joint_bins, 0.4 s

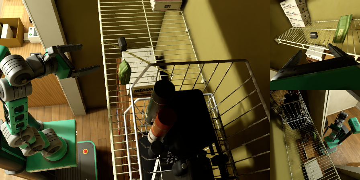R joints -31 -20 7 41 -1 90 1, 333 163 1704, 76 45 -46, 51 -86 0, 108. Torso joints 583. Camera 385 -350 2413, 14 44 -89, 99 -14 8

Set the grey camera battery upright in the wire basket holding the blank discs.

122 113 152 157 143 65 115 195 128
